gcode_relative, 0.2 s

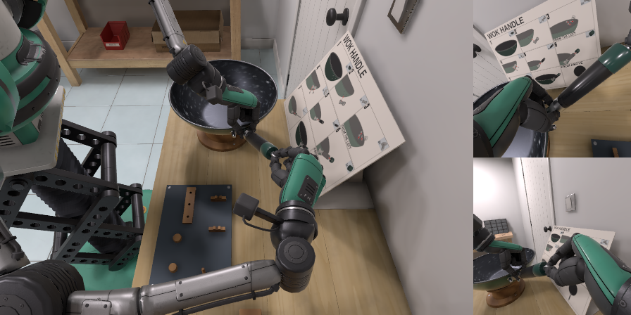R 512 -303 225, -4 85 -52, 80 34 49, 0, tips 15 41 123, 17 50 124, 6 44 72, -10 40 64, -22 40 58. L 498 -154 146, 4 -21 -98, -99 -11 -1, 0, tips 16 -38 122, 16 -54 125, 6 -45 63, -10 -44 55, -22 -42 50. Base. Camera 341 -603 646, 17 60 -78, 96 -29 -1

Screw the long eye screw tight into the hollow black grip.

T1 G91 G1 X-0.1 Y0.5 Z1.3 A-2.7 B18.7 C-11.9 S0.2
T1 M100 (thumb) 0.1 3.2 -1.2
T1 M100 (index) 0.1 -1.4 -0.3
T1 M100 (middle) 0.0 0.1 -2.4
T1 M100 (ring) 0.0 0.0 -2.1
T1 M100 (little) 1.0 0.0 -1.3
